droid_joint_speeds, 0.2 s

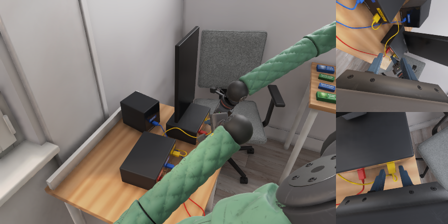R joints 81 54 -116 117 44 -46 57, 684 -222 812, 38 20 -90, 44 -90 -1, 38. L joints 37 31 -72 138 3 -93 -34, 539 -36 957, 70 -24 -67, 59 -33 74, 50. Torso joints 763. Base. Camera 89 499 1596, 62 -47 -63, -61 -79 -1

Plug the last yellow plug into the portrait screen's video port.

[0.15, 0.16, 0.00, 0.23, 0.10, -0.11, -0.05, 0.61, 0.11, -0.06, 0.11, 0.11, 0.16, -0.20, -0.04, 0.55, -0.001, 0.000, 0.000, 0.00]
